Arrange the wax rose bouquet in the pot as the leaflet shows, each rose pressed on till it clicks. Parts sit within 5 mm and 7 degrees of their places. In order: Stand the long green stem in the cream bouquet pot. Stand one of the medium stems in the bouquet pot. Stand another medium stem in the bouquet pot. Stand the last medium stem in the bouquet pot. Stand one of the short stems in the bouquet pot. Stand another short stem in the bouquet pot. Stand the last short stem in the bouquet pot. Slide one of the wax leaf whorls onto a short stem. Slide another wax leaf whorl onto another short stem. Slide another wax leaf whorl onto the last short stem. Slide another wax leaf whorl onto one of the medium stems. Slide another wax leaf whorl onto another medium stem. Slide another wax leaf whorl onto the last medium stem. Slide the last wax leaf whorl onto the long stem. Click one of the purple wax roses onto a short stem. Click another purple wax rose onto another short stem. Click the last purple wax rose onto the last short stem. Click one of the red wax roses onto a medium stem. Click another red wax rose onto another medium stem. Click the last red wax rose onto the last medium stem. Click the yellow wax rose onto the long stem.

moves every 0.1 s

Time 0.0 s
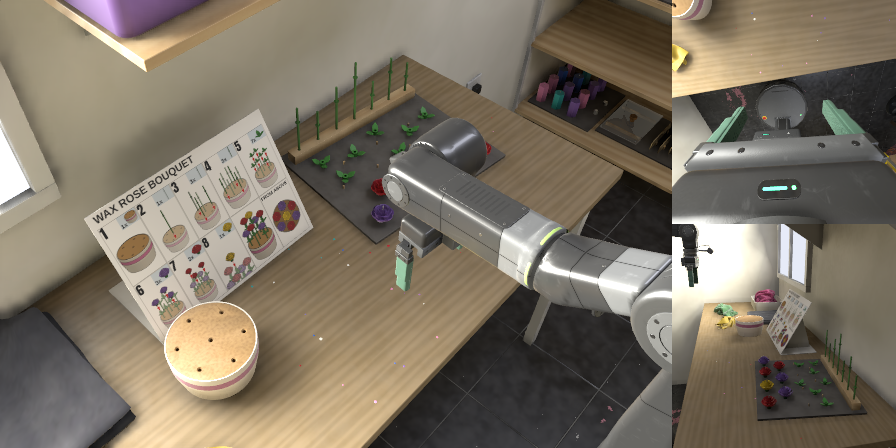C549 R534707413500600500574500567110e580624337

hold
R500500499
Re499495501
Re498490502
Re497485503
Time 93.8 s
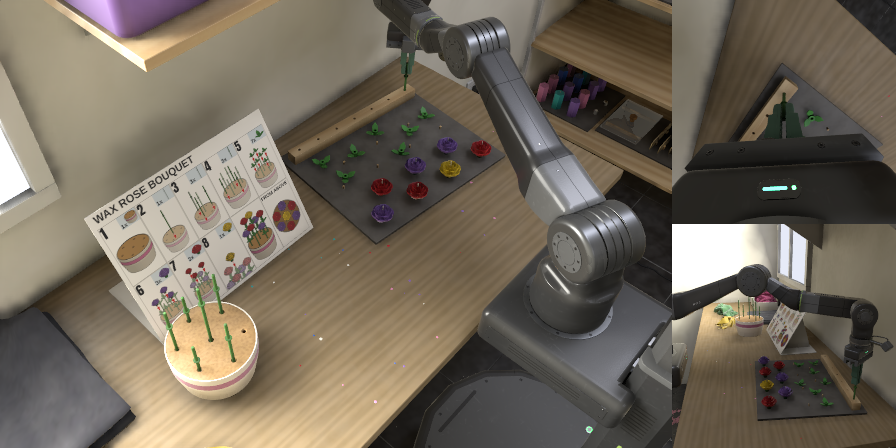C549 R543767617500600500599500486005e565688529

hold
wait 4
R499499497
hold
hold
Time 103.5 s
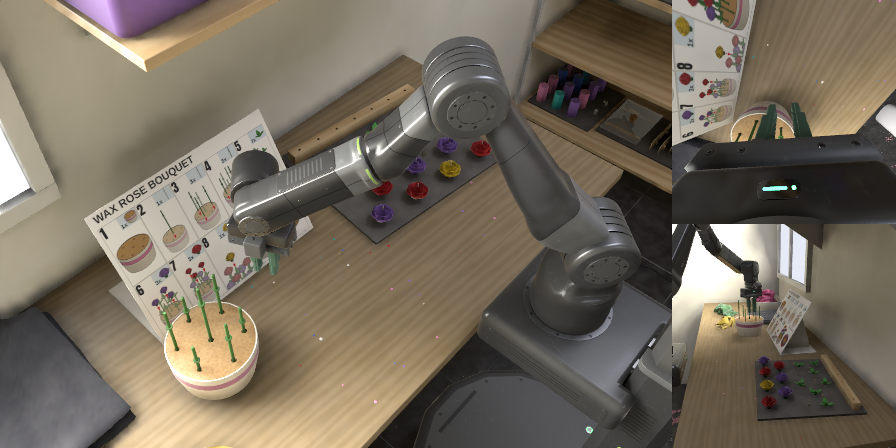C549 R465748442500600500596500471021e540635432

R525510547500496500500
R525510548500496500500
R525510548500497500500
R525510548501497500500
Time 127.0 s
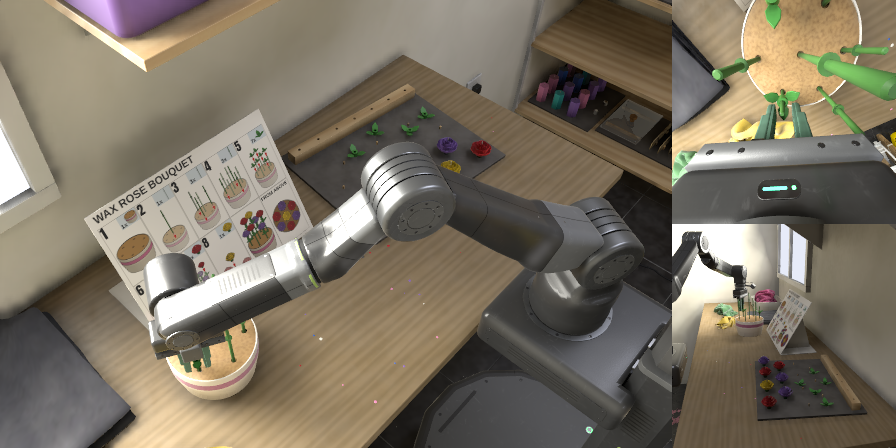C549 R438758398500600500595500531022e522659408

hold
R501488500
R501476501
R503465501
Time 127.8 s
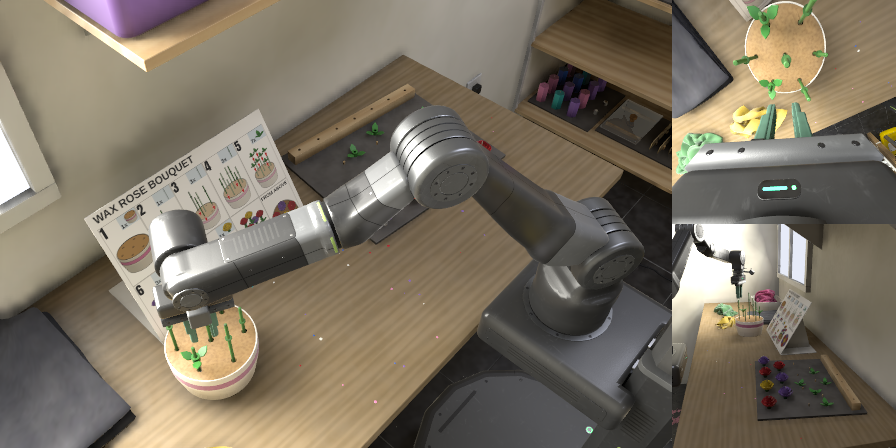C549 R444737400500600500594500534022e531647411

R535489519500494500500
R530497530500494500500
R524500541500494500500
R520504549500494499500
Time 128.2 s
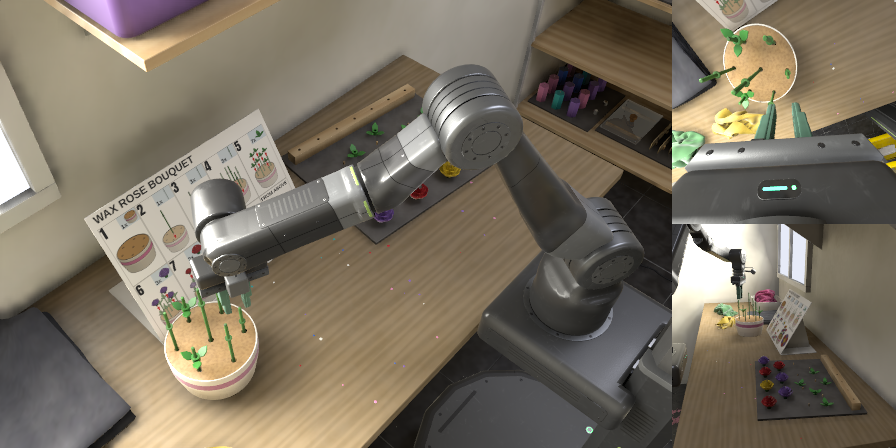C549 R457735415499600500590501543022e540636418

R519508551501493499500
R519511552501492500500
R520512552500491500500
R520512553500490500500
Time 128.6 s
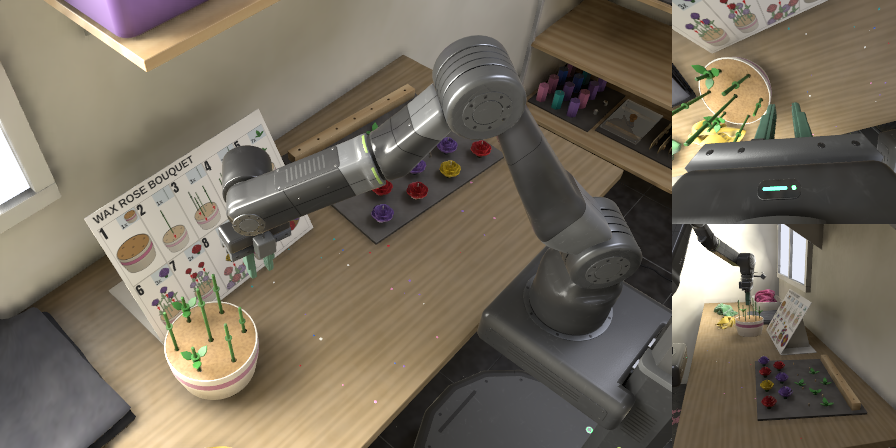C549 R465740438500600500584500554022e543633428

R519512552501490500500
R519512552501490500500
R519513552500490500500
R520513552500490500500
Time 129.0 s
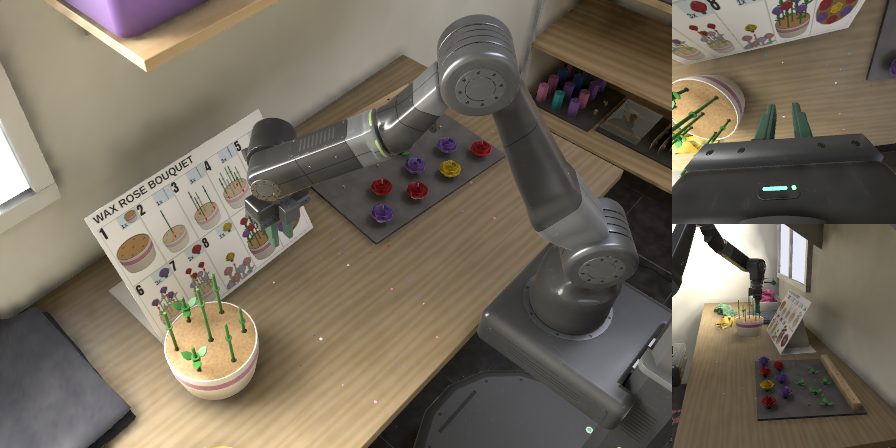C549 R471745457500600500576500565022e544632438

R520513551501490500500
R519512551501490500500
R519512552500490500500
R519512552500490500500
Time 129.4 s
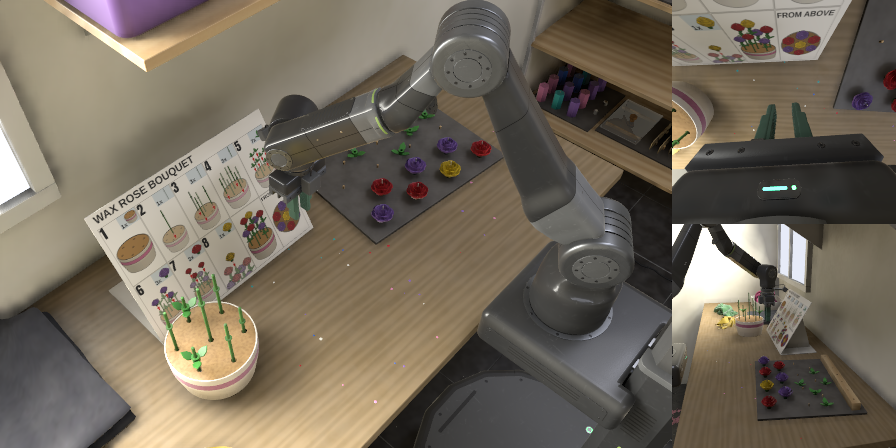C549 R479751480500600499565501576022e544633449

R520512552501490500500
R520512551501490500500
R520512551501490500500
R519512552501490500500
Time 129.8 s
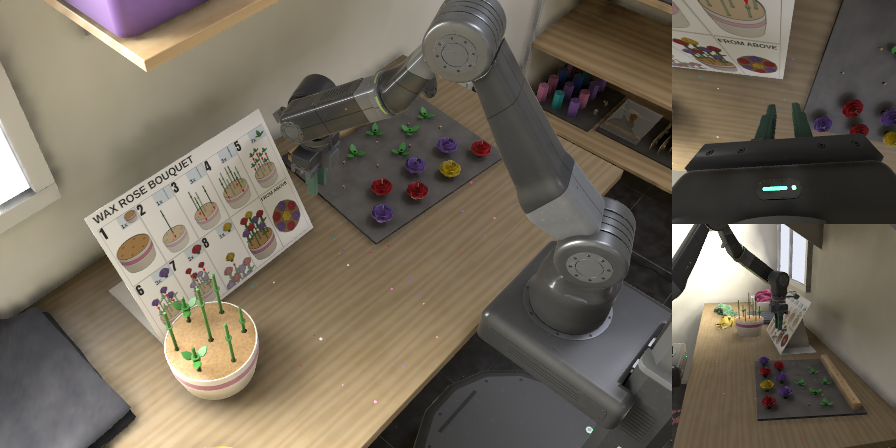C549 R488757505500600500551500586022e544636461

R519513552500490500500
R519513551500491500500
R520514551501491500500
R519515550501492500500
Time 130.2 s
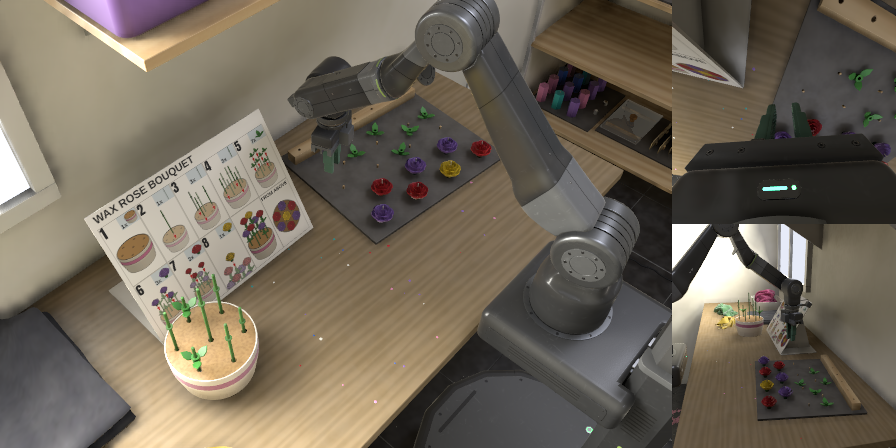C549 R496763527500600500538500592022e544642475

R519517550500493500500
R518520549500493500500
R518522549501493500500
R517523547501494500500
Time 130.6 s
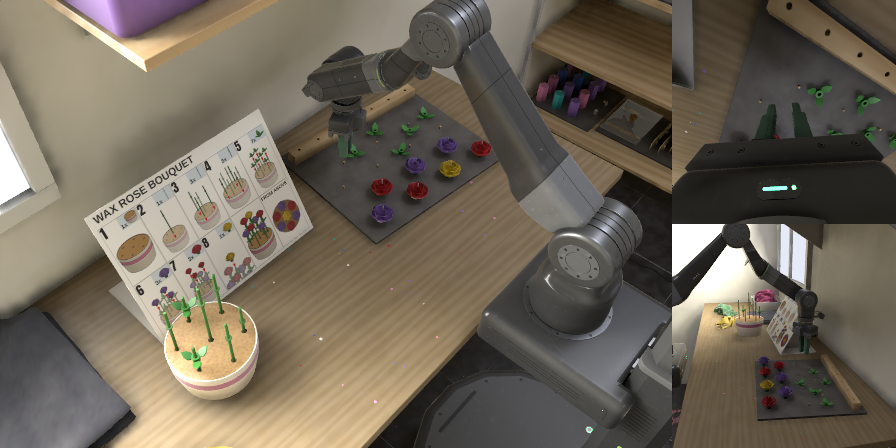C549 R503773549500600499529500596022e544651490

R517522544501494500500
R514517535501495500500
R509511524501497500500
R505505512
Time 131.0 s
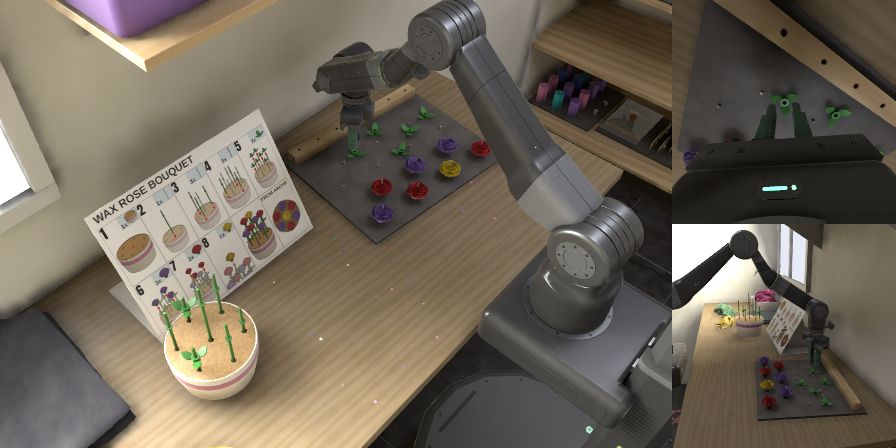C549 R508779562500600500523500597022e544661500

hold
hold
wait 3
R500500499
hold
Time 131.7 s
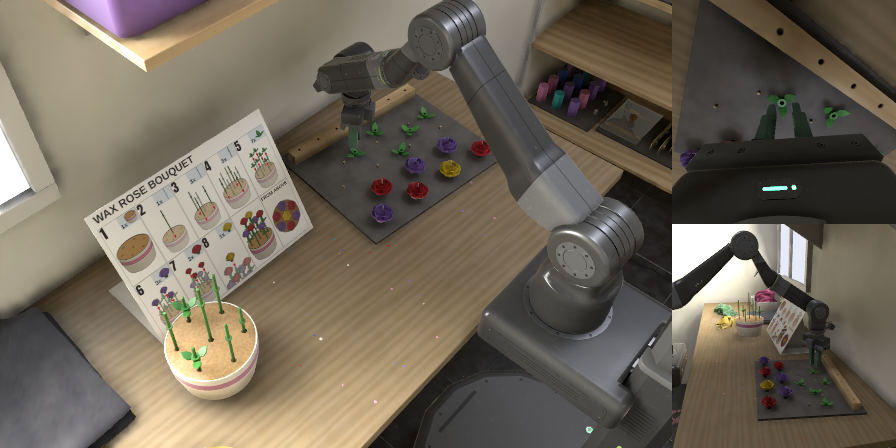C549 R508780563500600500523500597022e544661501

hold
R500499499
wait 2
R507504496
R512508494
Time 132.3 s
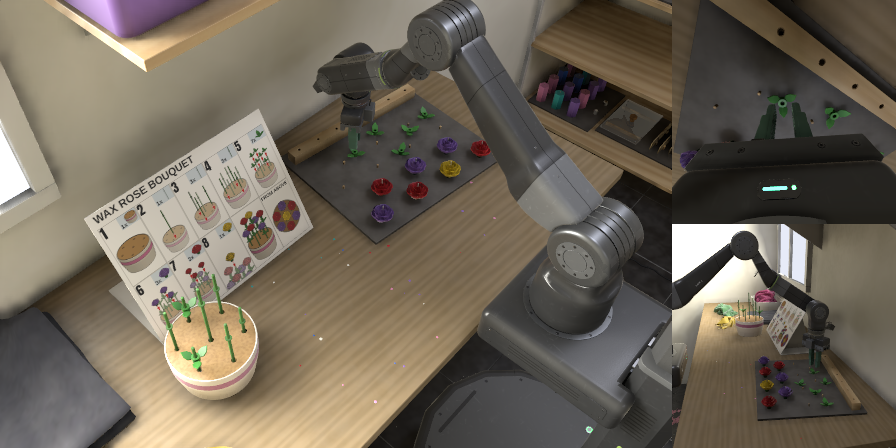C549 R509780562500600500523500597022e545661501

R510510495500499501500
R505510497
R502511498500500500500
R501511499
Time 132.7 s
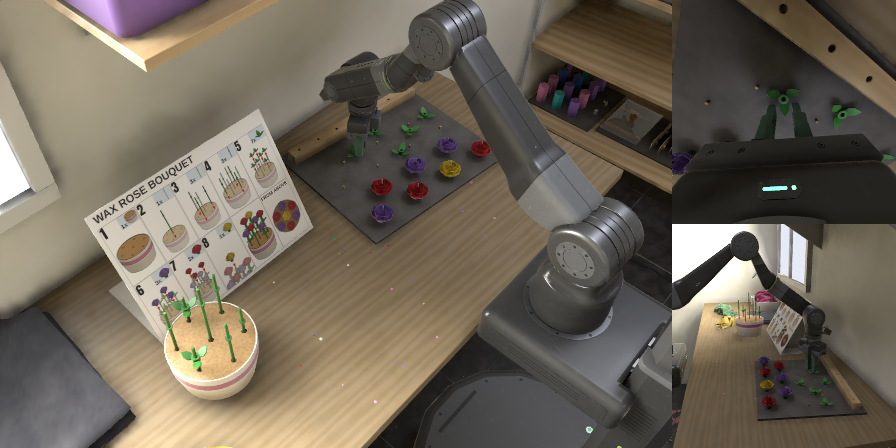C549 R512785561500600500522500597022e545662502

R500507500
R500504500
R501501499
hold
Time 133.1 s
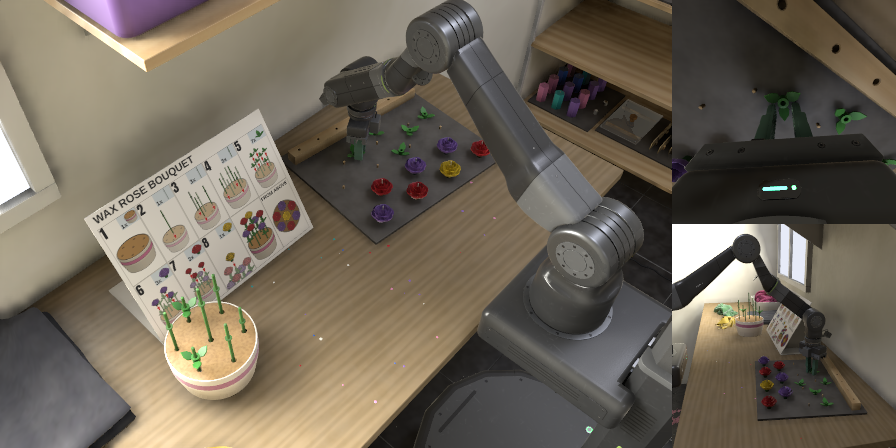C549 R512788561500600500523500597022e544664503

hold
R500499499500500500497
hold
hold
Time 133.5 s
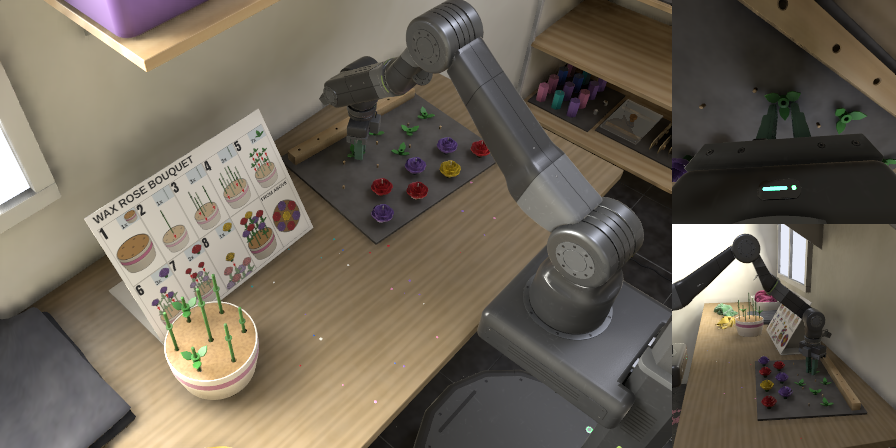C549 R512788561500600500523500597019e544664503

R501500499500500500497
hold
R501499499500500500497
hold
R500499500
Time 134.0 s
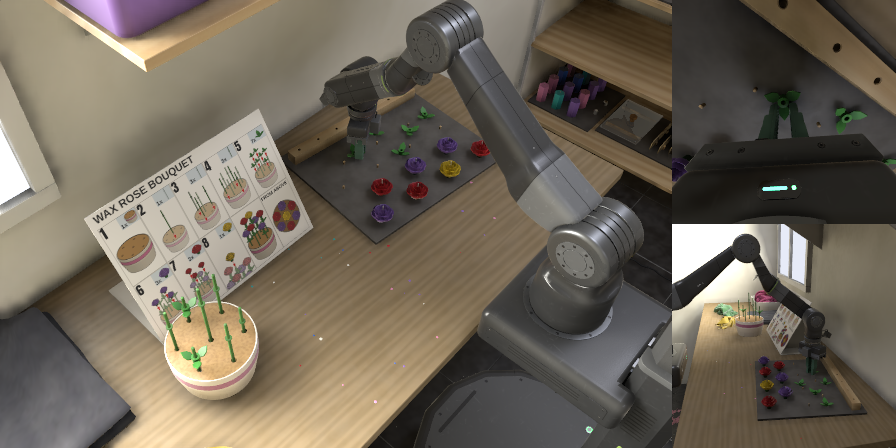C549 R512788561500600500523500597015e544664503

hold
hold
hold
R501489498
R500480496
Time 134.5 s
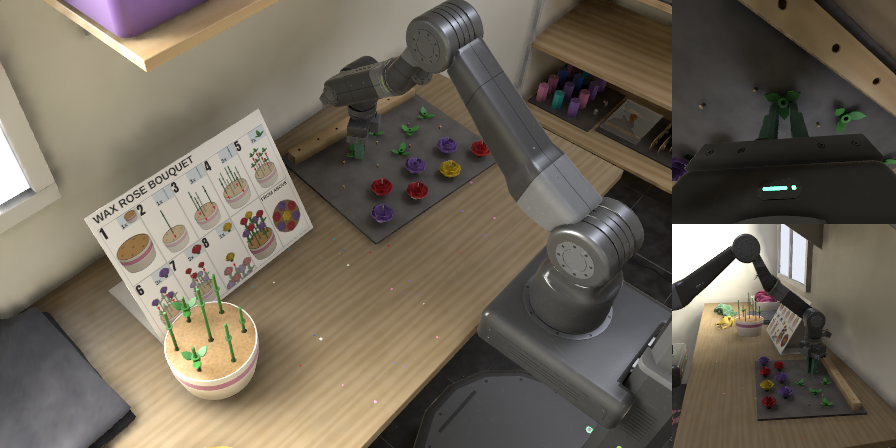C549 R512786561500600500523500597015e544663502

R496476487500498500500
R491478476500496500500
R486479463500494500500
R484479454500492500500
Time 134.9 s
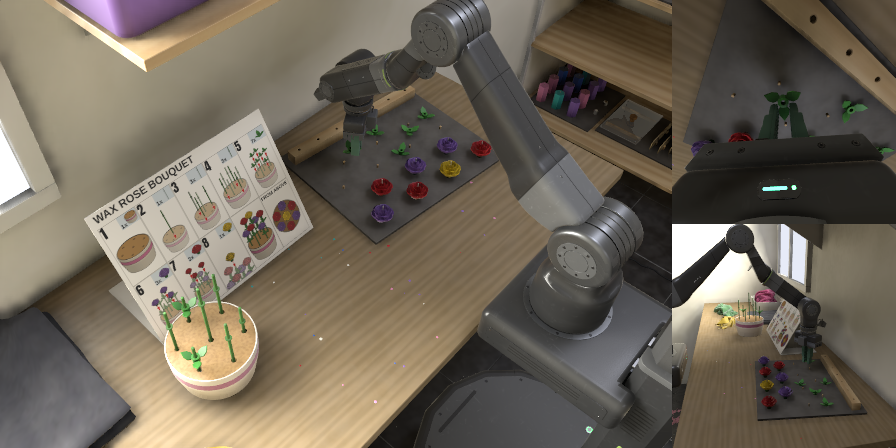C549 R508777551500600500517500598015e545654494

R483480451500490500500
R482480451500490500500
R482481451500490500500
R483481450499490500500
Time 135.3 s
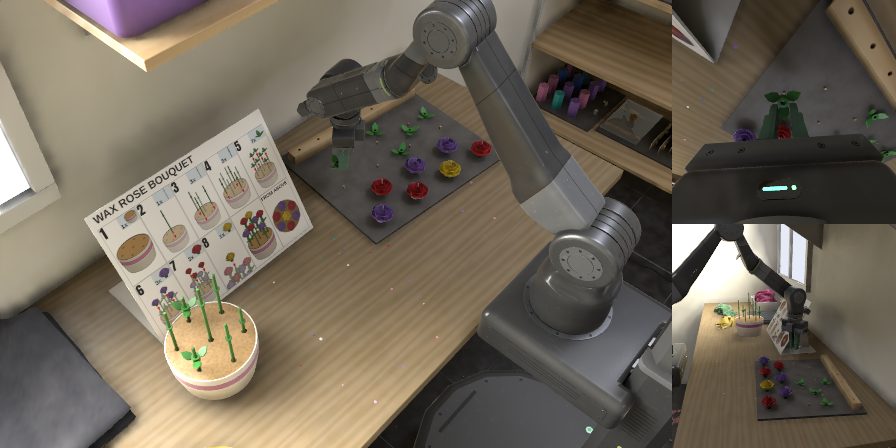C549 R501769530500600501503499600015e544645480

R483482450499490500500
R482484450500490500500
R482486450500490500500
R482487450499489500500
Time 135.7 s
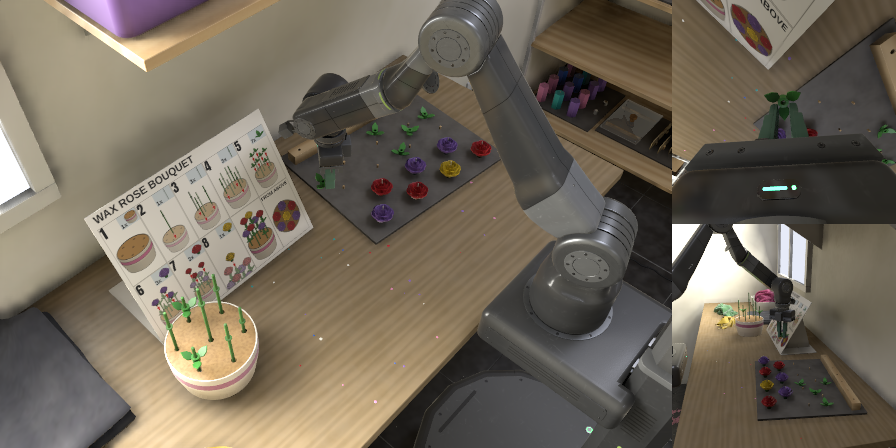C549 R493762509500600501488499599015e543638466

R482487449499488500500
R482487449500489500500
R482488449500489500500
R482488450499488500500
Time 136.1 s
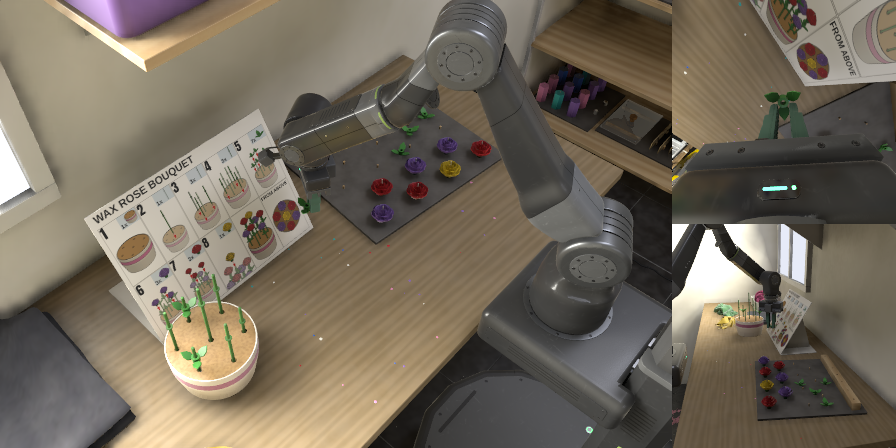C549 R485757487500600501471499596015e543635453

R482487450499488500500
R483487450500489500500
R483488449500489501500
R482488449499489501500
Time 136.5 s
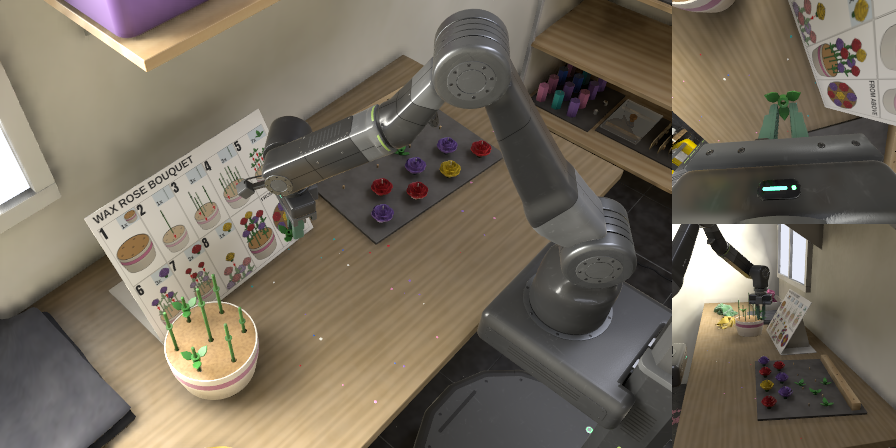C549 R477752465500600501455499589015e543633441

R482487450499489500500
R483487450499488500500
R483487450500488500500
R484488453500489500500
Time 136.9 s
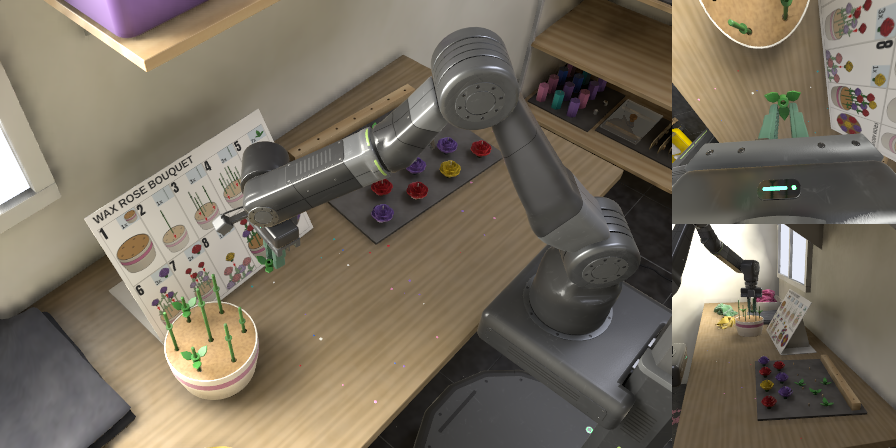C549 R468746443500600501440500580015e542633431

R486491462499492500500
R488493471499494500500
R484494473500493501500
R479494471500492501500
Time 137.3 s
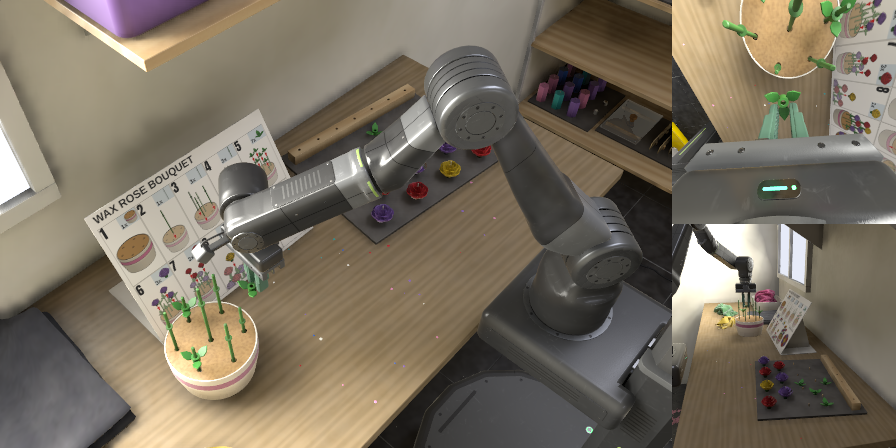C549 R463744430500600500432500574015e540635424

R479495474499493500500
R484496481499495500500
R492497490
hold
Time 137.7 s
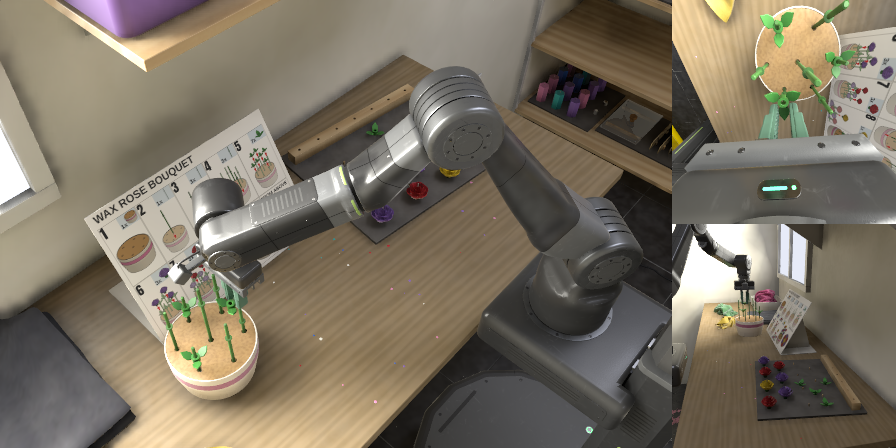C549 R454742420500600500426500567015e536639420

hold
hold
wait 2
R502499501
hold
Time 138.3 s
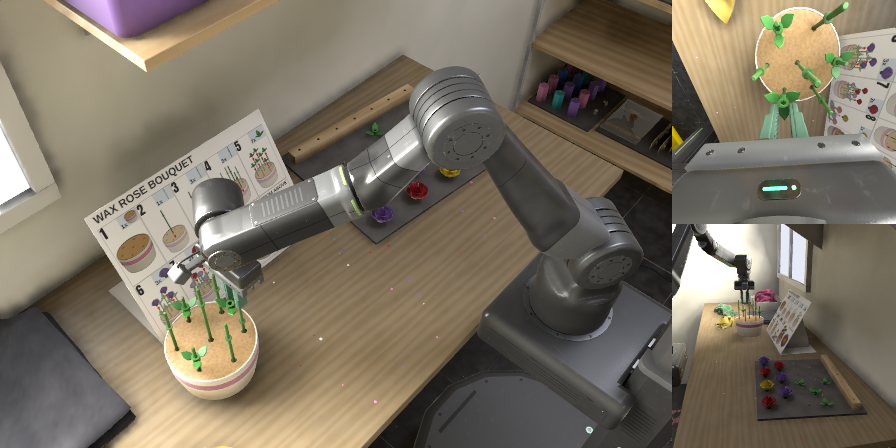C549 R454742420500600500426500567015e536639421

hold
hold
R506503505
R510507510
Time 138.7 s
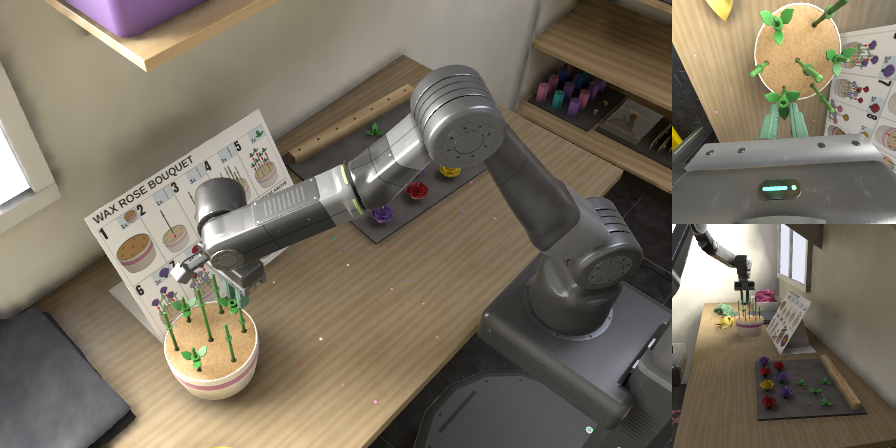C549 R456743422500600500426500567015e537639421

R509509509
R505509505
R502509501
R501509500
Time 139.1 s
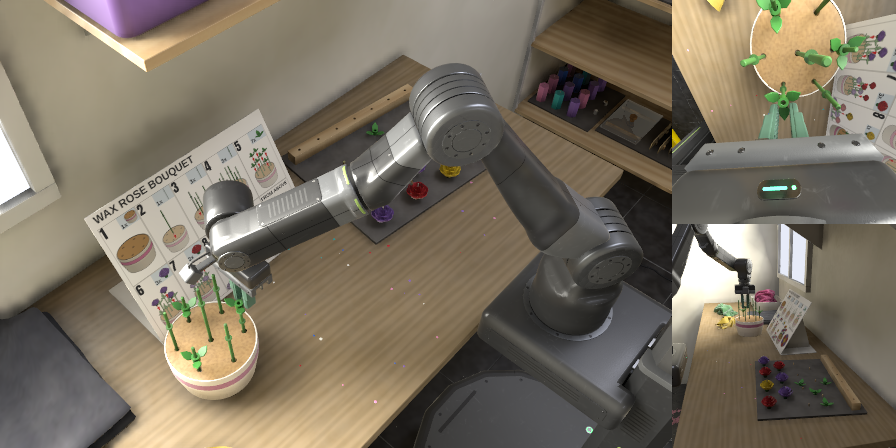C549 R457747424500600500426500567015e536639422

R501511500
R502513500
R502516500
R501518499
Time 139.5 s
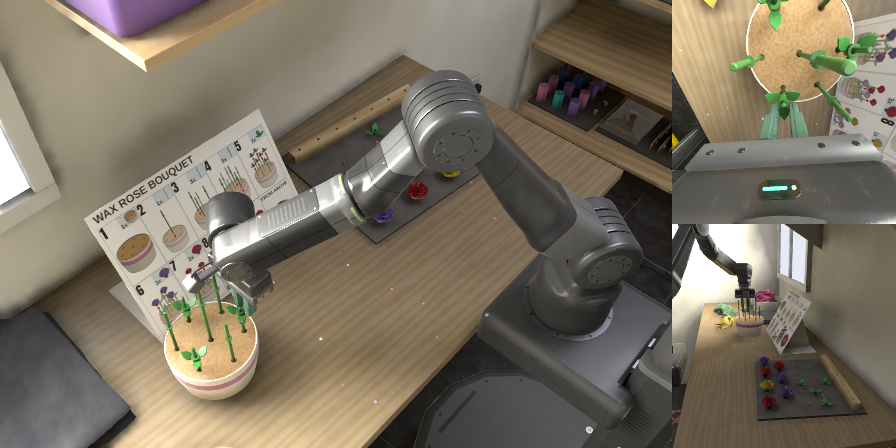C549 R457753424500600500426500567015e534641421

R501515499
R501510500
R502505500
hold
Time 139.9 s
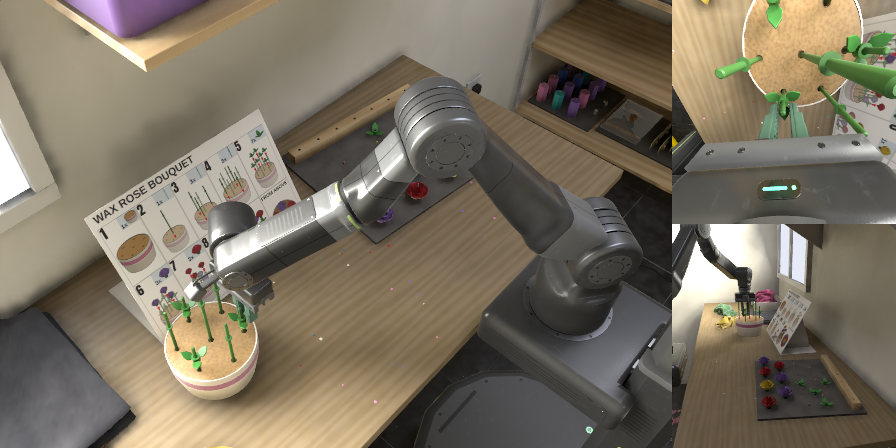C549 R457758423500600500426500567015e532644421

R501499500
hold
R501499500500500500507
R501499500
hold
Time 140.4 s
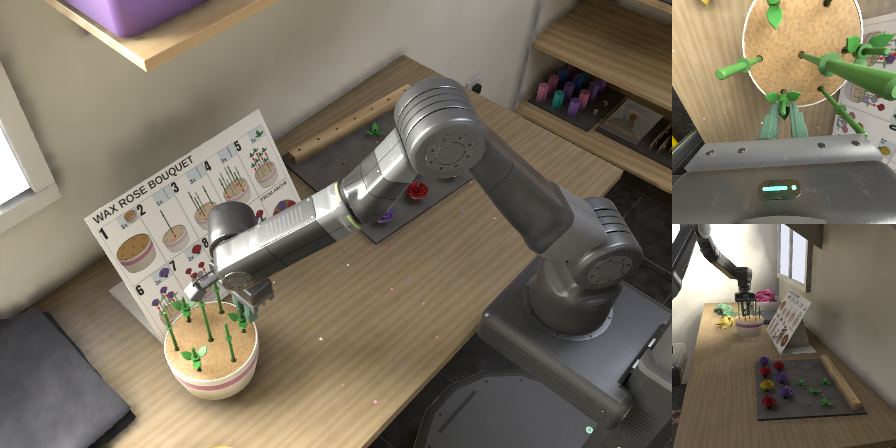C549 R457758423500600500426500567015e532644421

hold
hold
hold
hold
hold
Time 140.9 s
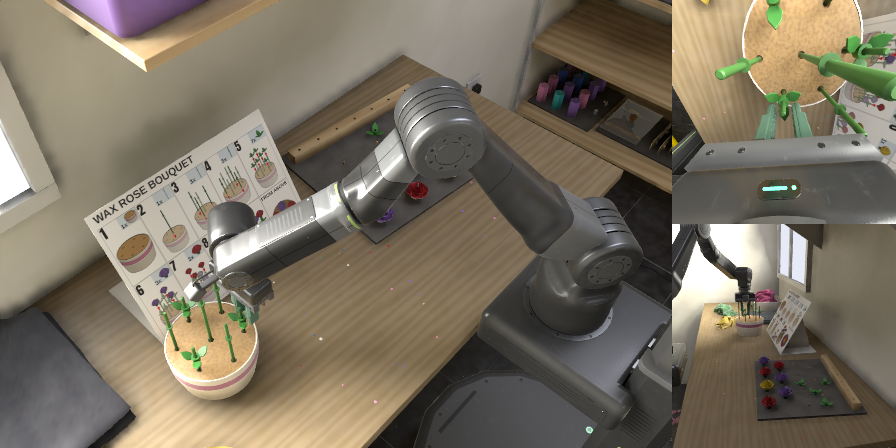C549 R457758423500600500426500567022e532644421

R501489500
R501479500
R502470501
R504470504
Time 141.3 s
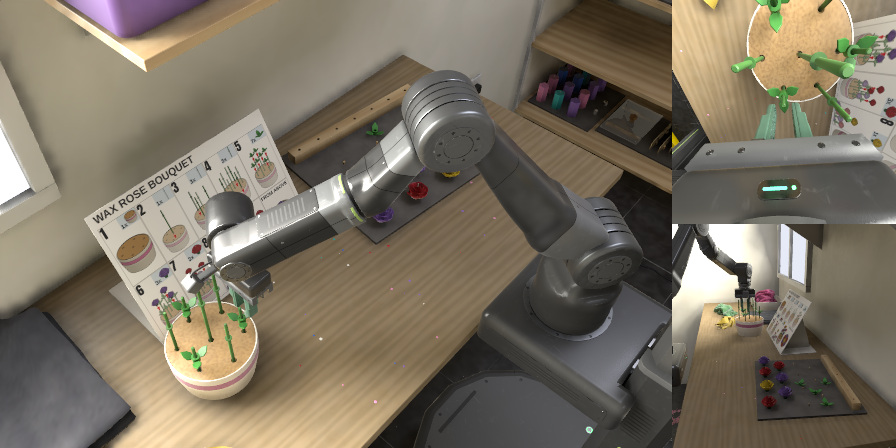C549 R457751423500600500426500567022e535641421

R508480512500501500500
R514494522500502500500
R520505534500504500500
R524509543500505500500
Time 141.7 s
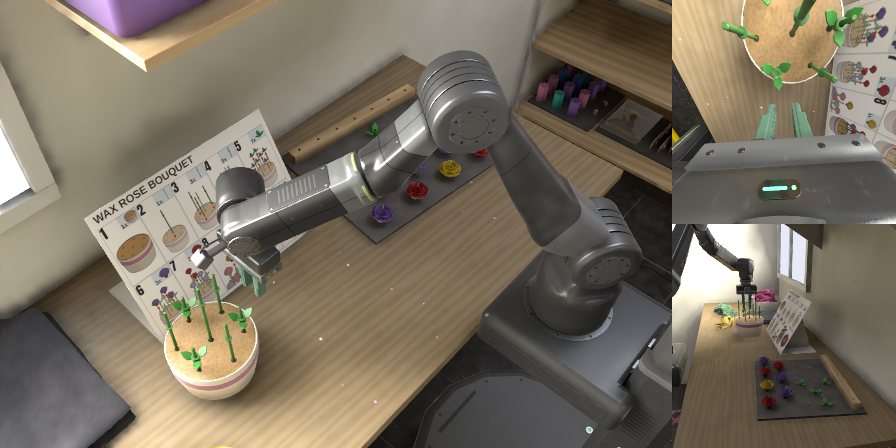C549 R462747432500600500428500569022e539636426

R526510546500506500500
R527510546501506500500
R527510546501507500500
R527511546500507500500
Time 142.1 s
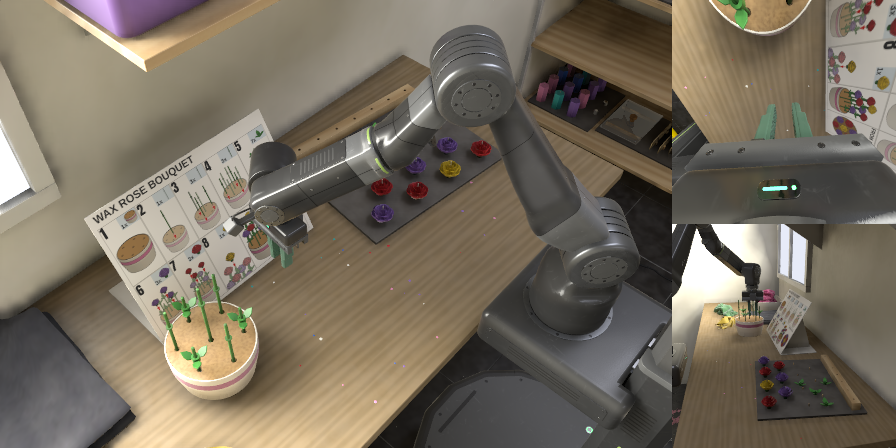C549 R473751452500600500435500576022e542633435

R527511547500506500500
R527510547501506500500
R527510546501506500500
R527511546500506500500
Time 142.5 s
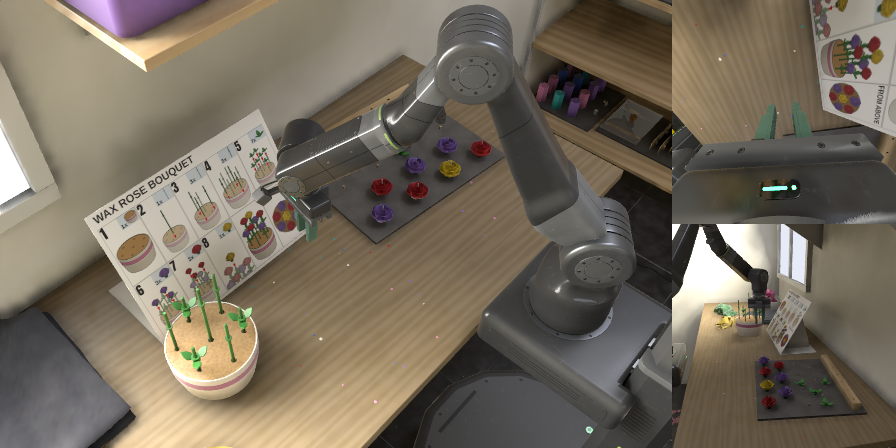C549 R484756472500600500442500582022e544632446

R528511546500506500500
R527510546501506500500
R527510546501507500500
R527511546500507500500
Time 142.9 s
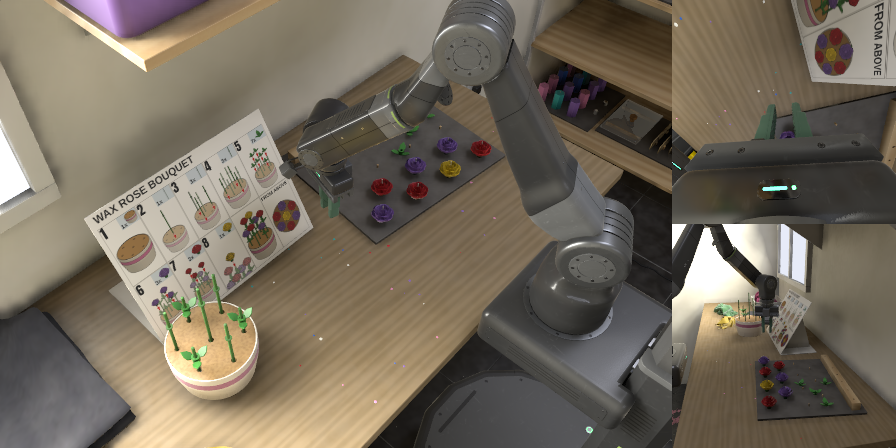C549 R495761492500600500450500587022e546633457

R527511546500506500500
R527510546501506500500
R527510546501506500500
R527511546500506500500
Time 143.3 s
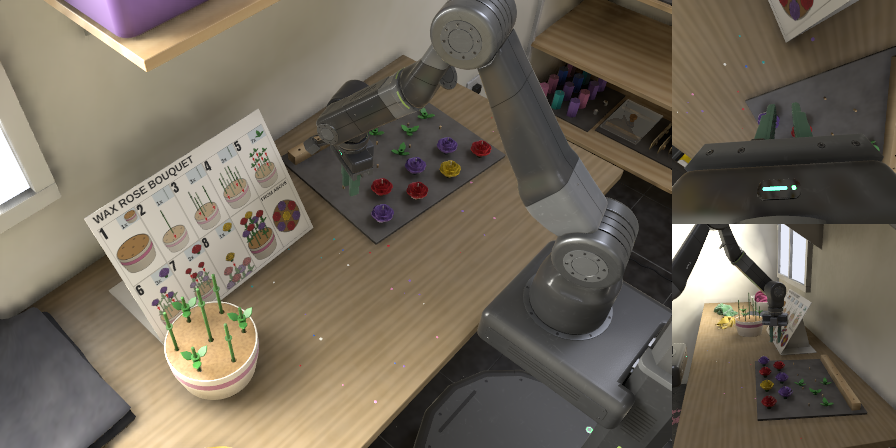C549 R505766510500600500457500590022e548636470

R526511546500506500500
R526510546501506500500
R527511546501506499500
R527511546501505499500
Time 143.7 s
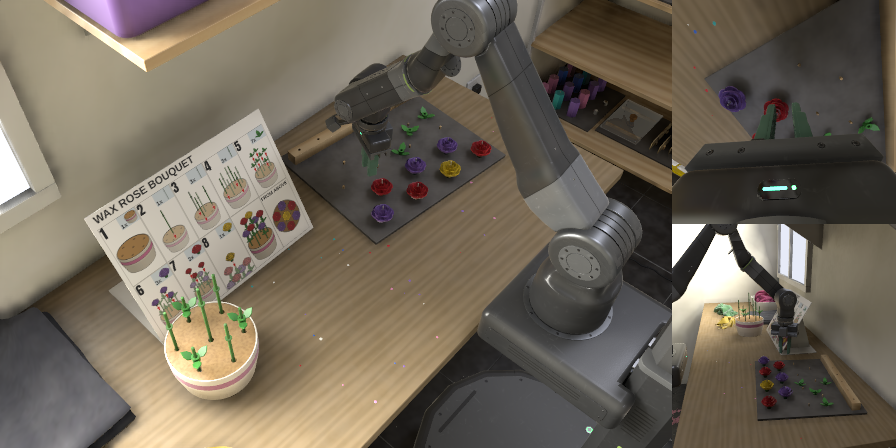C549 R518771533500600500467500594022e551641483

R526511545500505500500
R526511545500504500500
R526512545501504500500
R524512542501504500500
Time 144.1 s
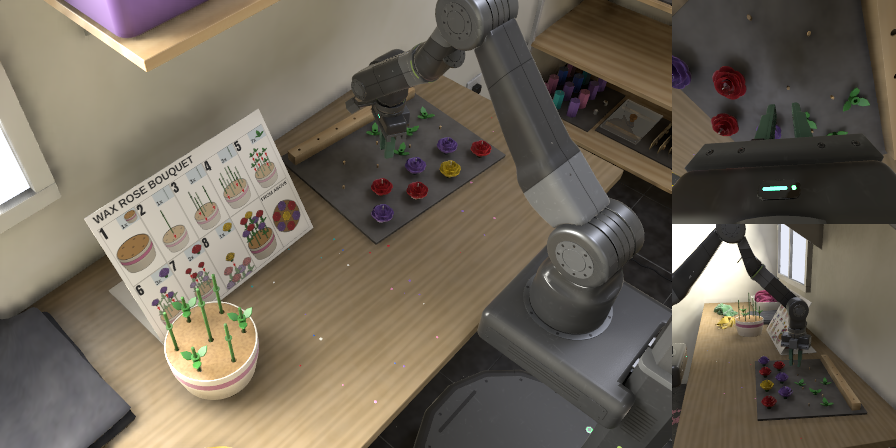C549 R529777553500600500473500596022e555648497

R519509533501503500500
R513505522501502500500
R507502511
hold
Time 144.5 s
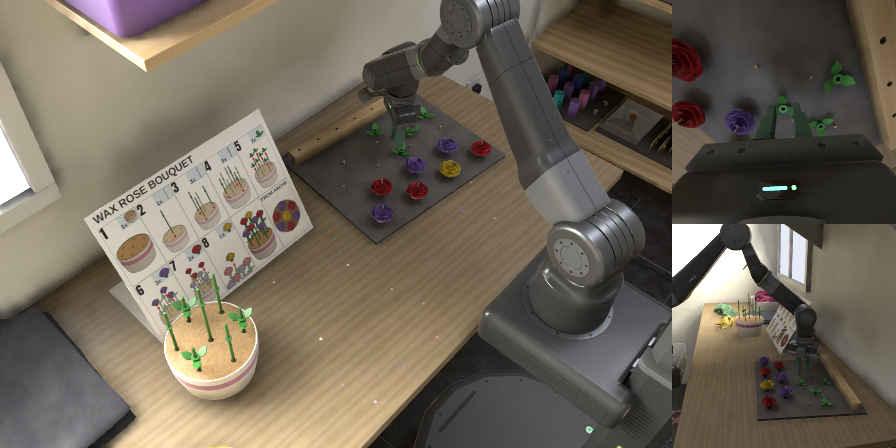C549 R534780563500600500476500597022e557653504

hold
hold
hold
hold
R499499498
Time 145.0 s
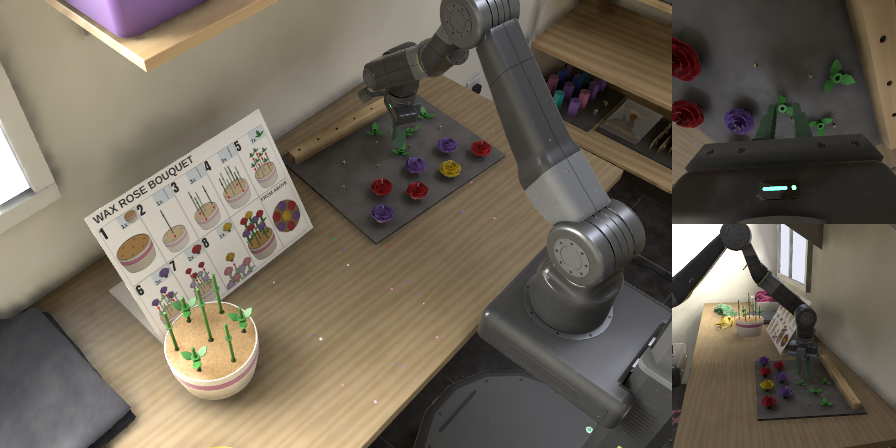C549 R535780563500600500476500597022e557653504

hold
hold
hold
R501504498
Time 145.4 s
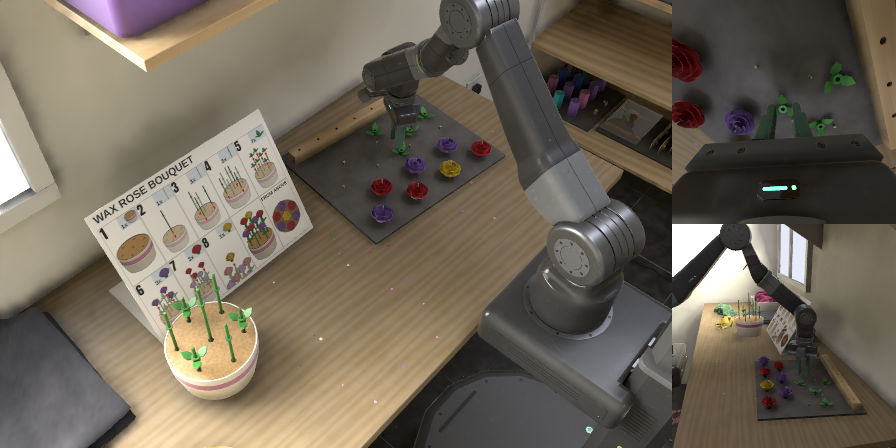C549 R534780563500600500476500597022e557653504

R501509497
R501511497
R501510498
R501510498
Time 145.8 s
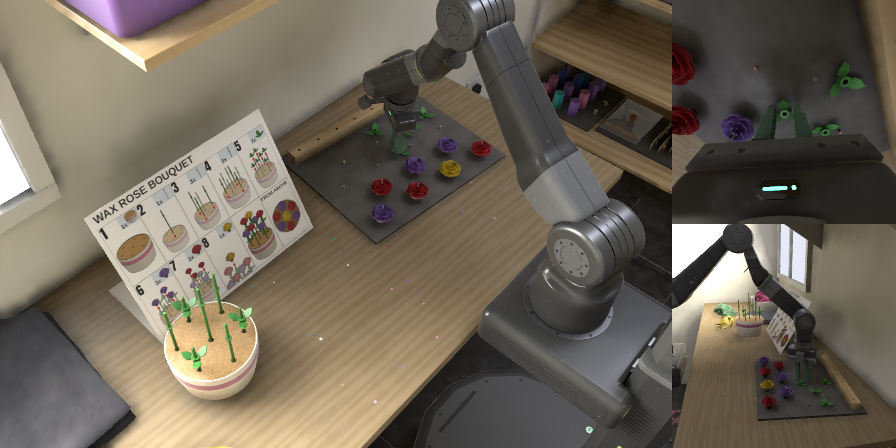C549 R535785562500600500476500597022e556655505

R500510499
R500508499
R500504499
hold
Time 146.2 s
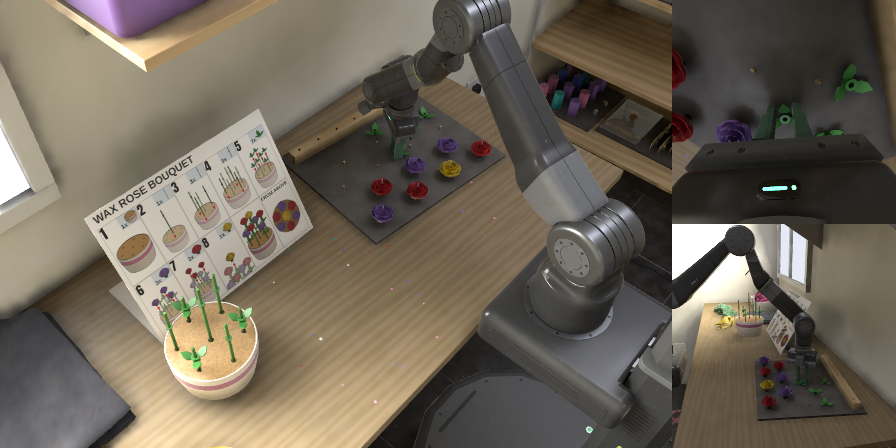C549 R535788562500600500476500597022e555658506

hold
R501499499500500500497
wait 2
R500500499500500500497
R500500499500500500497
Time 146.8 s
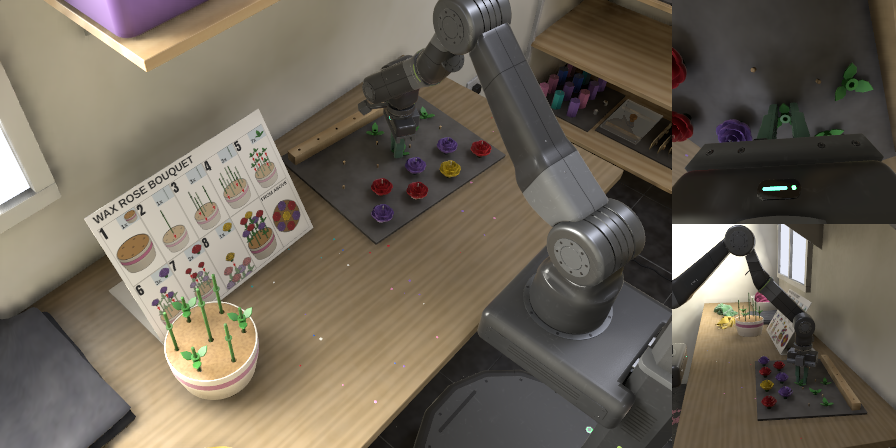C549 R535788562500600500476500597018e555658506

R500499499500500500497
R500499499500500500497
hold
hold
hold
